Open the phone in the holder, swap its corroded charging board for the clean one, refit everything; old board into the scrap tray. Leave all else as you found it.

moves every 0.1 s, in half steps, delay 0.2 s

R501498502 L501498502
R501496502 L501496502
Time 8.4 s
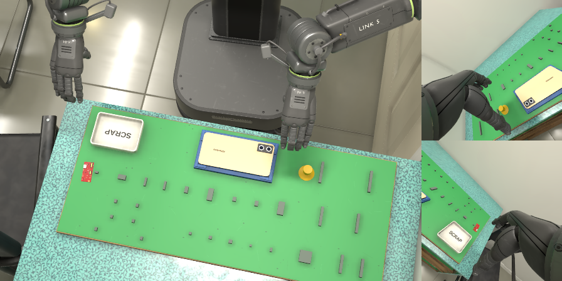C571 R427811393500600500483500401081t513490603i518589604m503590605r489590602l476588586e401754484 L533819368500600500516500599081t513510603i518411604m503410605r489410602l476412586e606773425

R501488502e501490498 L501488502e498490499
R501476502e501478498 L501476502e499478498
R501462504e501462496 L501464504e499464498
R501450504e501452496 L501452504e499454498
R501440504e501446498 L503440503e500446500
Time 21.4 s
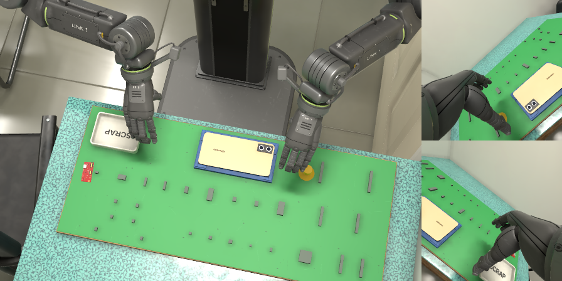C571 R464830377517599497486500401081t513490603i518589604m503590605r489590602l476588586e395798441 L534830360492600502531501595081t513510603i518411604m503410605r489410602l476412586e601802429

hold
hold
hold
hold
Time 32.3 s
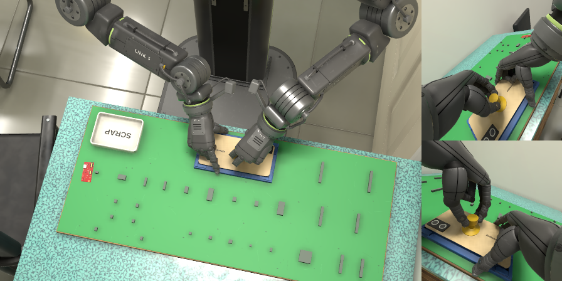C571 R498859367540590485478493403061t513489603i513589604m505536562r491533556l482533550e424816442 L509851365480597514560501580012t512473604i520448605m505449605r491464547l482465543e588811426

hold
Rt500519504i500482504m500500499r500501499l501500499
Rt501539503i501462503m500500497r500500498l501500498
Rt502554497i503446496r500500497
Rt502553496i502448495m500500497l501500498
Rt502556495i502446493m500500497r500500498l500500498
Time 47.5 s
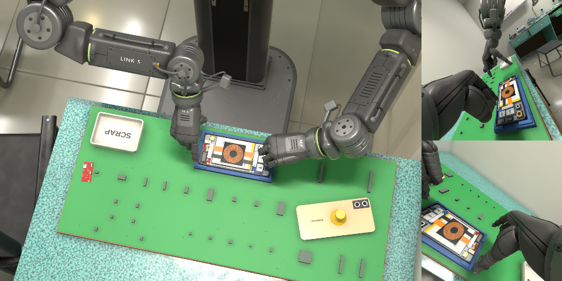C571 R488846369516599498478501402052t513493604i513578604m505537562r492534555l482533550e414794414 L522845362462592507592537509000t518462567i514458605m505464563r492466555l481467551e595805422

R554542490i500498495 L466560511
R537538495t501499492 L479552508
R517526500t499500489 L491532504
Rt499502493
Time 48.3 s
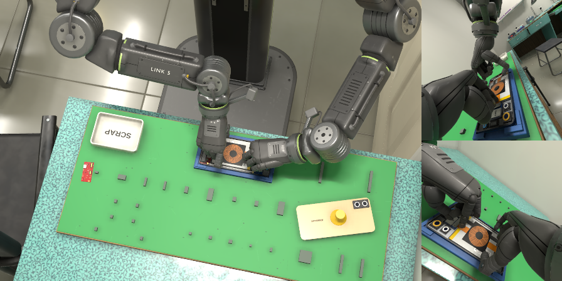C571 R500856366516599498477501403033t513508592i513570591m505537562r492534555l482533550e426799413 L515857363462592507592538508000t517463567i515462604m505464563r492466555l481467550e588810422

Rm500500501r500500501
Ri499505501r500500501l500500501 Li500497501
R496500500
hold
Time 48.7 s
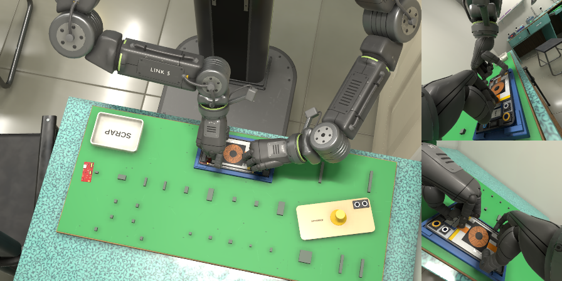C571 R499856366516599498477501403030t513510591i513569591m505537562r492534555l483533550e426799413 L515857363462592507592538508000t517463567i515462604m505464563r492466555l481467550e588810422

Li499496501
hold
hold
R504508500
R508516499501498502500
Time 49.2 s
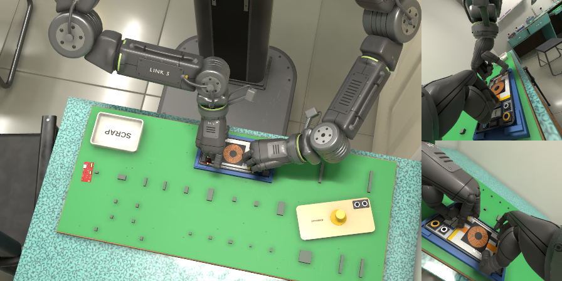C571 R499856366516599498477501403032t513509591i513570591m505537563r492534555l482533550e426798413 L515857363462592507592538508000t517463568i515462604m505464563r492466555l481467550e588810422

R508520499
R504516500
R500510500 Li499495502
hold
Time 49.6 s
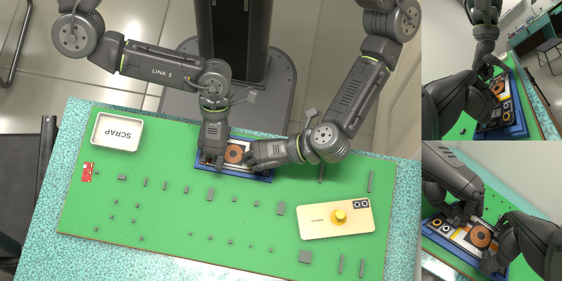C571 R500858366515599498478501402032t513509591i513570591m505537563r492534555l482533550e427799413 L515857363462592507592538508000t517463568i515462604m505464563r492466555l481467550e588810422

R498502501
Li499495501
Li499494501
hold
Li499495501
R498502501t499500500
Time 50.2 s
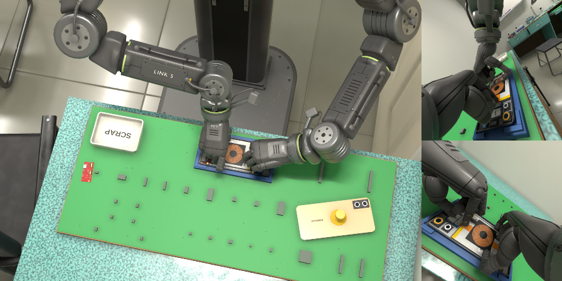C571 R501859366515599498478502402031t513509591i513570591m505537563r492534555l482533550e428800413 L515857363462592507592538508000t517463567i515461604m505464563r492466555l481467550e588810422

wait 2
Rt500505499i500495500
Ri501495500
R498502501t501505500 Li499494501
Rt500502500i500499500m500500499 Li499494501
R497504499t500504499i500496499m500500497r500500498l500500498 Li499494501
Rt500505499i500495499l501500498 Li499493501
Rm500500497r500500497
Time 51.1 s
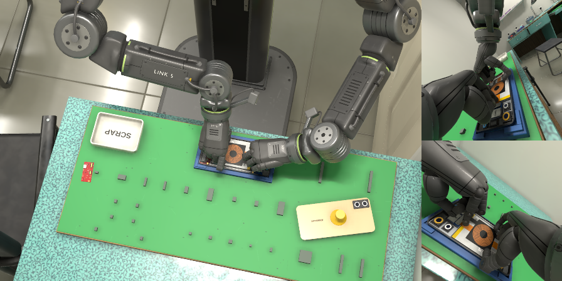C571 R501859366515599498478501402028t513511591i513567591m505537562r492534555l482533550e428800413 L515857363462592507592538508000t517463567i515461604m505464563r492466555l481467550e588810422

R497504499m500500497l501501498 Li499492501
Rr500500498
Rm500500497r500500498l500500498 Li498491502
hold
Rm500500498r500500498l500500498 Li498490502
Rm500500498r500500498 Li498490502
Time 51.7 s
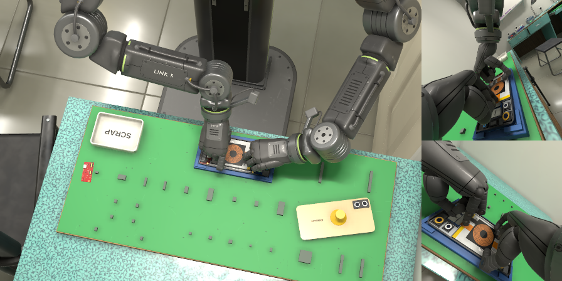C571 R501859366515599498478501402028t513512591i513567591m505537556r492534551l482533546e428800413 L515857363462592507592538508000t517463567i515461604m505464563r492466555l481467550e588810422

Li498489502
Rm500500498r500501498l500501498 Li498489502
Li498488502
R497500499 Li498488502
R497502499496500500500m500501499r499501499l500501499 Li498487502
R497502499494500500500 Li498486502
R498502501492500501500
R499500498490500502500 Li498487502
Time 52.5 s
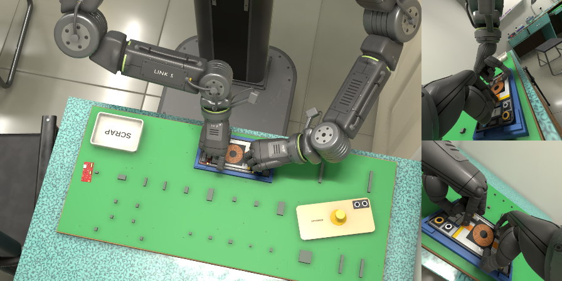C571 R501859366515599498478501402028t513512591i513567591m505537553r492535548l482535543e428800413 L515857363462592507592538508000t517463567i514459605m505464563r492466555l481467550e588810422

R499500498490500502500
R499500498490500502500 Li498488502
R498500501490500502500
R498500501490500502500
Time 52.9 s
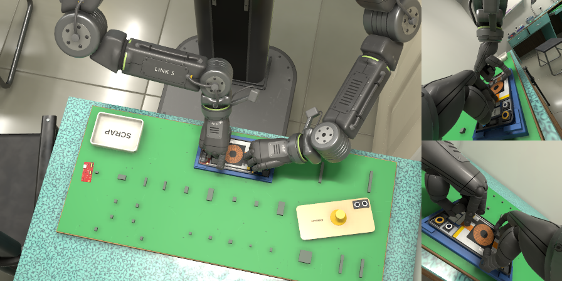C571 R501859366514599492478496402028t513512590i513568592m505538553r491535547l482535543e428801414 L515857363462592507592538508000t517463567i514457605m505464563r492466555l481467550e588810422

R497500499490500502500
R497498499491500504500
Li498489502
hold
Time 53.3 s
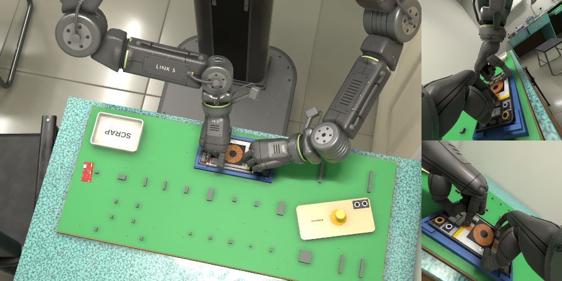C571 R501859366513598487478490403028t513513590i513568592m505538553r491535547l482535543e428801415 L515857363462592507592538508000t517463567i514457605m505464563r492466555l481467550e588810422

hold
R497492499
R497482497 Li498490501
R497468486
